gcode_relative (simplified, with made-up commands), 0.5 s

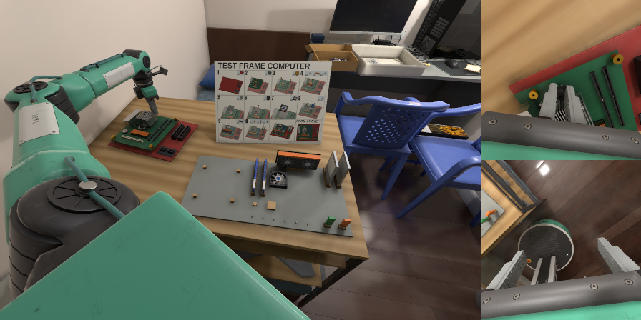R 441 -235 284, 0 0 -100, 0 -100 0, 110. L 463 826 60, 0 0 -100, -24 -97 0, 13. Base. Head 40 47. Camera 115 53 574, 52 44 -73, 64 -77 0

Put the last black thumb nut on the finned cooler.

T2 G91 G1 X0.2 Y-0.1 Z-0.1 A0.1 B0.1 C1.9 S28.1
